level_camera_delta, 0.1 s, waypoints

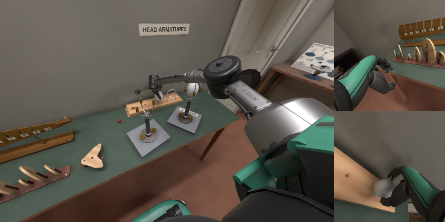R -35 456 642, 31 92 25, -31 -15 94, 64, tips 15 7 124, 24 87 126, 6 85 125, -10 40 66, -21 39 60. L -619 445 -143, -15 92 37, 92 27 -29, 35, tips 15 -22 124, 24 -72 125, 6 -72 126, -10 -40 66, -22 -39 60. Base. Head -27 38. Camera 546, 4 69 72, 100 -5 0

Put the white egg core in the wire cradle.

R502510502500500500490t500505500i500495500m500494500l500500500 L501501500500500500499t500500500i500500500r500500499l500500499 B500500500 E502500
